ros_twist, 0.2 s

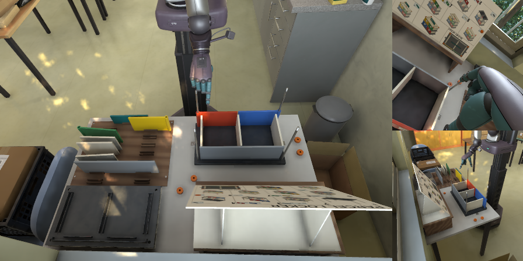R 396 101 299, 4 5 -100, 100 -2 4, 71, tips 15 -12 123, 15 106 124, 6 43 74, -10 40 66, -22 39 60. Base. Camera 1010 111 917, -57 -7 -82, -3 100 -6

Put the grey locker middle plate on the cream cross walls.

twist: {linear: {x: 0.006, y: -0.001, z: -0.002}, angular: {x: 0.01, y: 0.01, z: 0.00}}
gripper: {position: 0.071}
thumb: {thumb_x: 0.000, thumb_y: 0.000, thumb_z: 0.000}
index: {index_x: 0.000, index_y: 0.000, index_z: 0.000}
middle: {middle_x: 0.000, middle_y: 0.000, middle_z: 0.000}
ring: {ring_x: 0.000, ring_y: 0.000, ring_z: 0.000}
little: {little_x: 0.000, little_y: 0.000, little_z: 0.000}
cmd_vel: {linear: {x: 0.213, y: -0.164}, angular: {z: 0.00}}
